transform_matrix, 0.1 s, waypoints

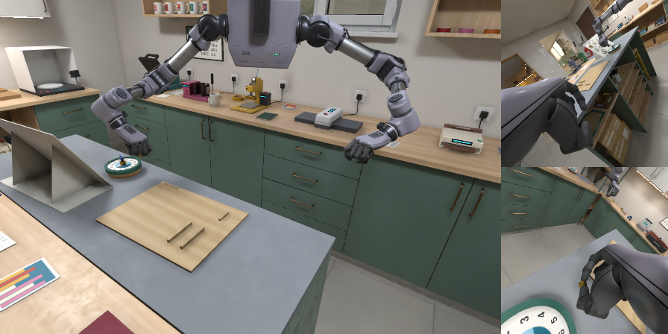R 383 -438 971, 0 0 -100, 8 100 0, 1, tips 15 34 108, 22 55 109, 5 45 63, -12 43 56, -28 40 51. L 380 381 1023, 14 -31 -94, -40 85 -34, 10, tips 15 -29 108, 22 -64 109, 5 -44 74, -11 -40 66, -27 -38 59. Base. Camera 1314 148 1453, -88 -13 -46, -16 99 2
right matrix: -0.997 0.081 -0.002 0.383 0.081 0.997 -0.004 -0.438 0.001 -0.004 -1.000 0.971; gripper: 0.001; thumb: 0.015 0.034 0.108; index: 0.022 0.055 0.109; middle: 0.005 0.045 0.063; ring: -0.012 0.043 0.056; little: -0.028 0.040 0.051
left matrix: -0.907 -0.397 0.142 0.380 -0.422 0.853 -0.307 0.381 0.001 -0.338 -0.941 1.023; gripper: 0.010; thumb: 0.015 -0.029 0.108; index: 0.022 -0.064 0.109; middle: 0.005 -0.044 0.074; ring: -0.011 -0.040 0.066; little: -0.027 -0.038 0.059
base: 0.000 0.000 0.000

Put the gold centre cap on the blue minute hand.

right matrix: -0.996 0.087 0.000 0.371 0.087 0.996 -0.002 -0.490 0.000 -0.002 -1.000 0.971; thumb: 0.017 0.039 0.106; index: 0.022 0.050 0.106; little: -0.027 0.040 0.051
left matrix: -0.908 -0.393 0.144 0.380 -0.419 0.854 -0.308 0.381 -0.002 -0.340 -0.941 1.023; gripper: 0.009; index: 0.022 -0.062 0.108; ring: -0.011 -0.039 0.066
